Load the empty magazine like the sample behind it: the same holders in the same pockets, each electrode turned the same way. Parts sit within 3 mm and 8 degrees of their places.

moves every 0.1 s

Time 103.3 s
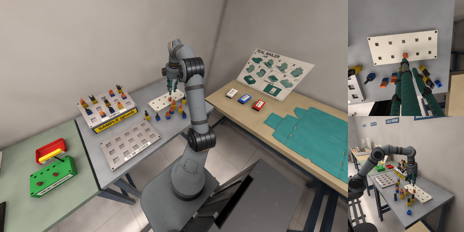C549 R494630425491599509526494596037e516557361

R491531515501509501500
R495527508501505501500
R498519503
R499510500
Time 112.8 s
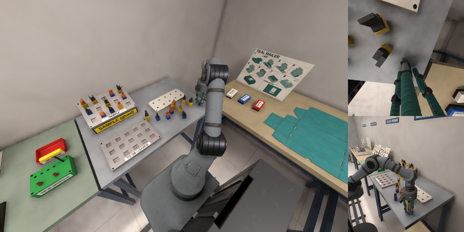C549 R552654419500600500490500599038e544563363

hold
hold
hold
hold
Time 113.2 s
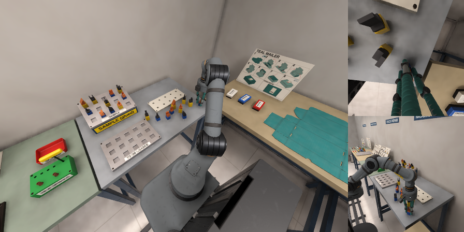C549 R552654419500600500490500600031e544563363

hold
R500500500500500500490
R500498500
R500491500
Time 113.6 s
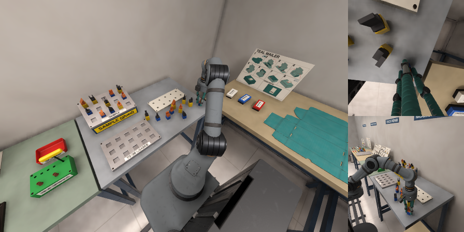C549 R552654419500600500490500600030e544563363

R499481499
R496469497499499500500
R492460494499497500500
R482458488500495500500
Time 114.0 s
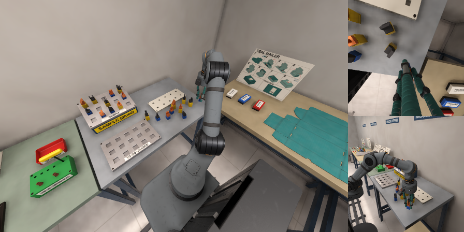C549 R549639417500600500487500599030e542559360

R473459481500493500500
R465467475499490500500
R460478472499488500500e485483475
R458489471499487500500e486486475
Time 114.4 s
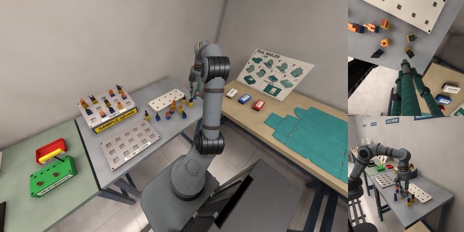C549 R534627407500600501472499596030e536550349

R457494469499486500500e486487476
R457497470499485501500
R457499471499485501500
R457500471499484500500
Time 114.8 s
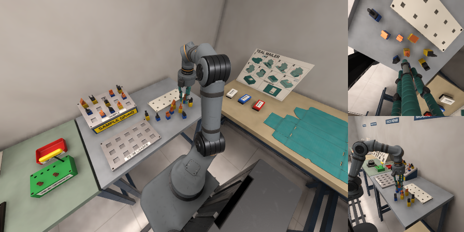C549 R515626394500600501451499587030e530545338

R457500471499484500500
R457499471499484501500
R458499472499484501500
R458499472499484500500
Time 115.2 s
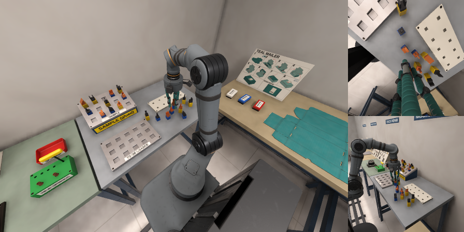C549 R496626382500600501431500572030e524542331

R458500471499484500500
R458500471499485500500
R458500471500485501500
R458501471500485501500
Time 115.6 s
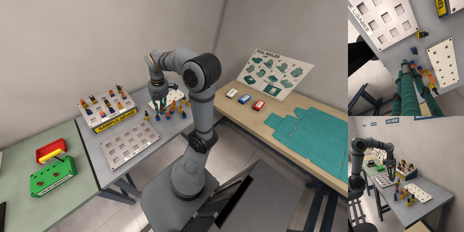C549 R478626370500600501416500554030e518540327

R457504470499486500500
R457511470499488500500
R460518473499489501500
R469524478500492501500
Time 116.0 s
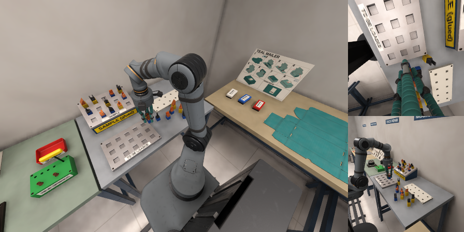C549 R460632358501600500408501538030e508541327

R479528485500495501500
R489525492
R496518498499499501500
R500509500
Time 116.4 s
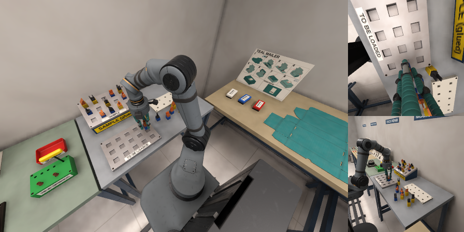C549 R455642354500600499406500535030e502543328

R501503500
hold
hold
R501507502501499500500e499506502
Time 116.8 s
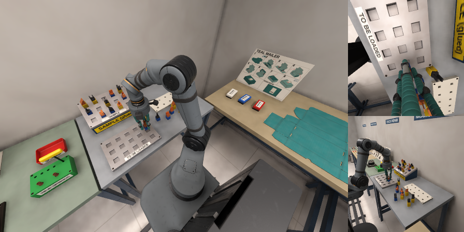C549 R455643354500600500406500535030e502543328

R502513504
R502514502
R501511501
R500508500
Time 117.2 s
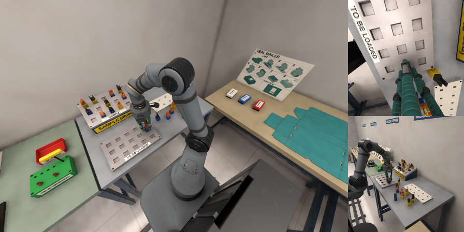C549 R456649355500600500406500534030e501545330

R500506500
R500505500
R500505500
R501506500
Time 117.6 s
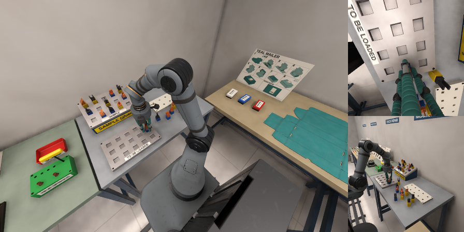C549 R456651355499600500406499534030e500546330

R501505501
hold
R501501500
hold
hold
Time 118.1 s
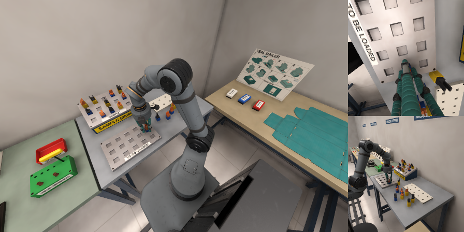C549 R456652355500600500406499534030e499546331

R500500500
hold
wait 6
R500500500500500500510
R500500500500500500508
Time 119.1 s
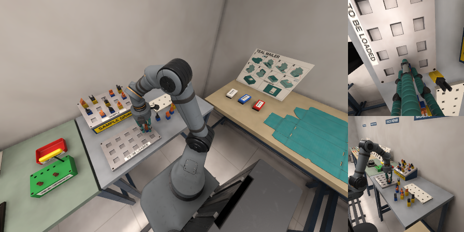C549 R456652355500600500406500534035e499546331

hold
hold
R500498500
R500490500
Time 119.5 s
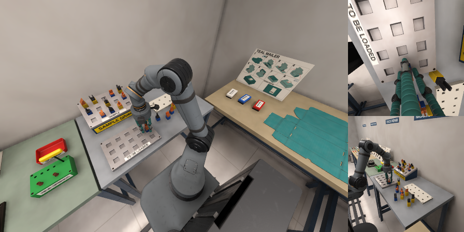C549 R456651355500600500406500534039e499546330

R501481501
R503469502500501500500
R506462504500502500500
R512463510500505499500
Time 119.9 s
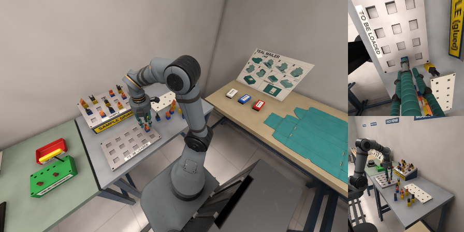C549 R458637357499600501407499536039e505543328

R520470517499508499500
R528482524499512500500
R535492530500515500500
R538497532500518499500
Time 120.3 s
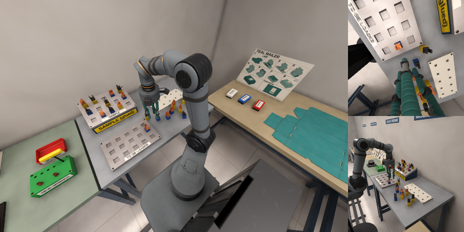C549 R471630368499600500416499553039e512541328

R537499531500520499503
R537500530500520499500
R537500529500520500500
R536500529501520500500
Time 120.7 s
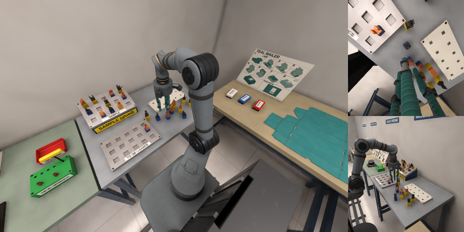C549 R487630380499600499436500577042e518542332

R536500529501520499500
R537500531500520499500
R538500532500518500500
R535503530501515500500
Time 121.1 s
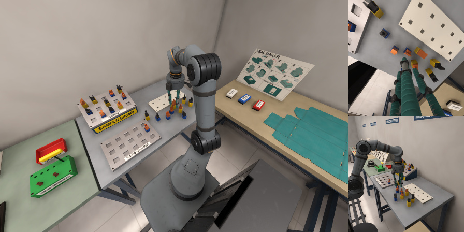C549 R503630393499600499460500592042e522544338

R529506525501511499500e511509515
R519509517501507499500
R511510509501504500500
R504506504
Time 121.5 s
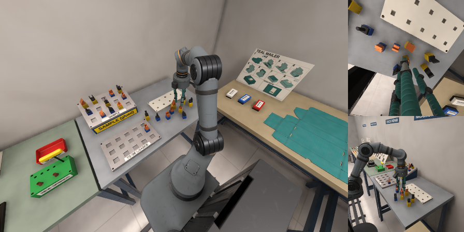C549 R511634400499600500469500595042e526547344

hold
hold
R500507501
R501516502500500499500
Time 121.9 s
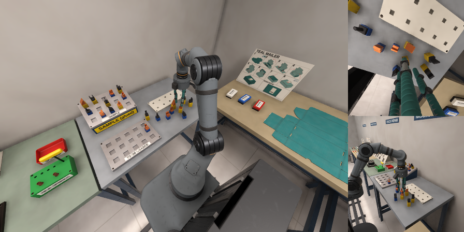C549 R511636400500600500469500595042e526548345

R501526501
R500531501
R500529500
R500524500
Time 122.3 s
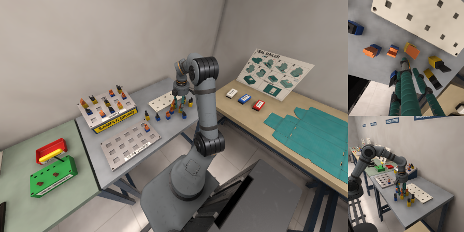C549 R511649401500600500469500595042e525550348

R500517500
R500510500
R500504500
hold
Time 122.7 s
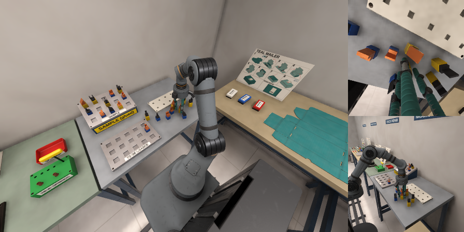C549 R511652401500600500469500595042e525552350

hold
R500500500500500500483
hold
hold
hold
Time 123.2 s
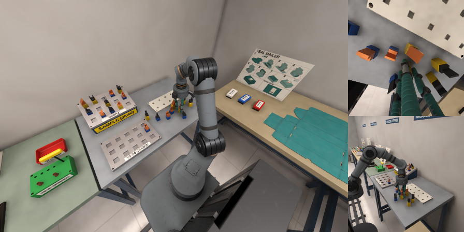C549 R511652401500600500469500595032e525552350

hold
hold
hold
R500500500500500500490
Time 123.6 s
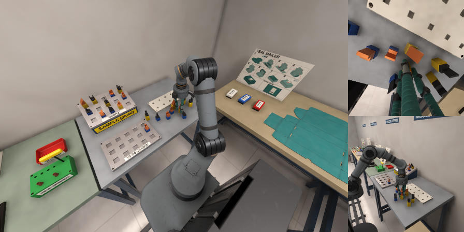C549 R511652401500600500469500595031e525552350

R500495500
R500487500
R498475497500501500500
R495465493500502500500
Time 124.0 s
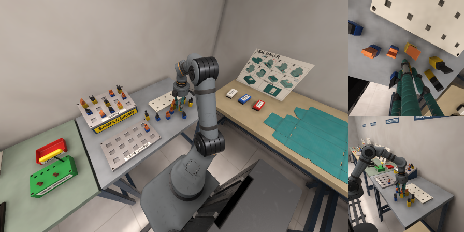C549 R511647400500600500470500595031e525550347

R488460487500503500500
R480461478500505500500
R474468469499507500500
R469478462499510500500
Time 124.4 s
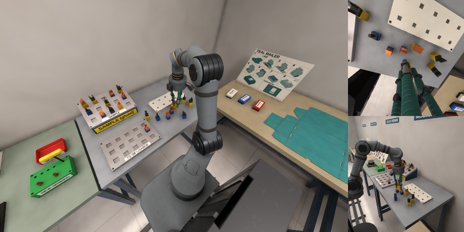C549 R503630391500600501477499597031e524544337

R466487460499511500500
R465494460499512500500
R465498460498513500500
R466500460498513501500
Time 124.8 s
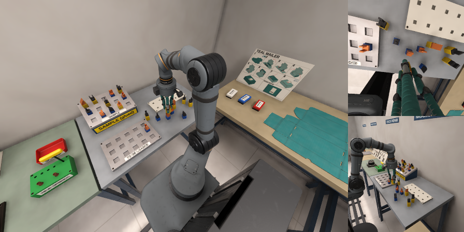C549 R488627374501600501496499600031e521540327

R466500461499513501500
R466500461499513501500
R466501461499512500500
R465502460499512500500
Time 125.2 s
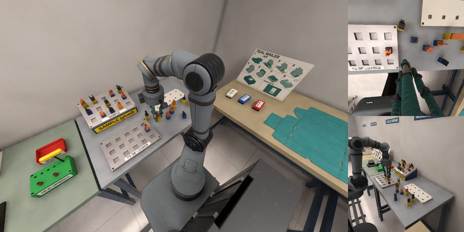C549 R473627358500600501515499599031e518539321

R465505459499512501500
R466511459498511501500
R470517464499509501500
R476523473499506501500
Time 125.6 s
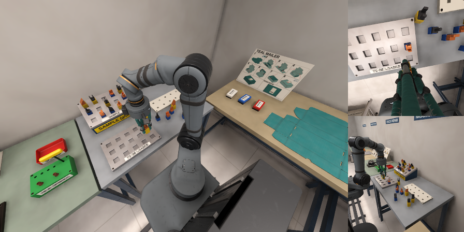C549 R459632341501600501531499595031e510539320

R485524482499504501500e484504503
R493520492e490505503
R499513498
hold
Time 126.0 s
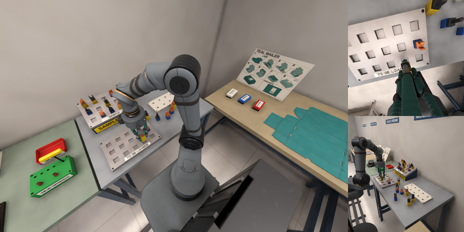C549 R454641336500600501534499594031e505540321

R500501501
R500500500
hold
R499503501
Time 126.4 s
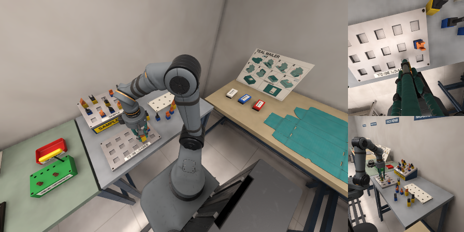C549 R454641336500600501534500594031e505540321

R498509502500499500500
R498512502
R499510501
R500507500
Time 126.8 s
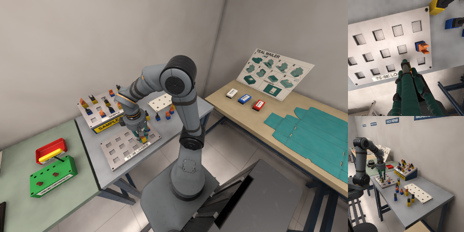C549 R454646336500600500534500594031e502541322

R500506500
R500506500
R500505500
R500505500
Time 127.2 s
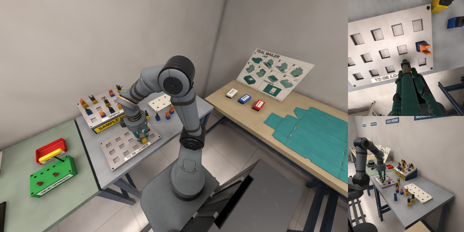C549 R454648337500600500533500594031e500541323

R500507501
R499505501
R499501501
hold
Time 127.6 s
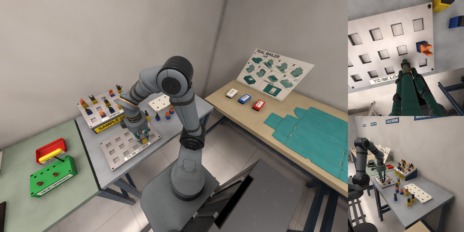C549 R454650336500600500533500594031e500541323

hold
R500500500500500500500
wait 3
R500500500500500500510
R500500500500500500508
hold
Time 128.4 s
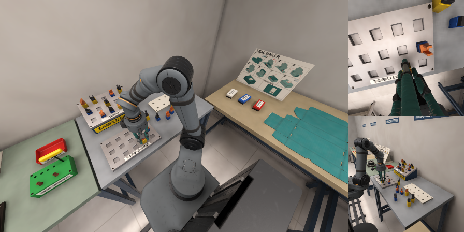C549 R454650336500600500533500594036e500541323

R500500500
R500497500
R500488501
R500477501
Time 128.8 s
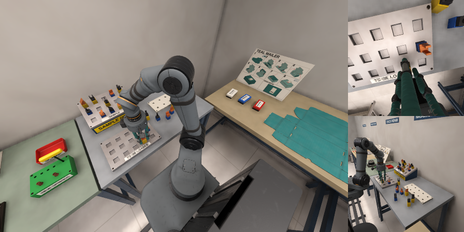C549 R454647336500600500533500594039e501541323

R500466500
R501460501
R502457504
R504463507
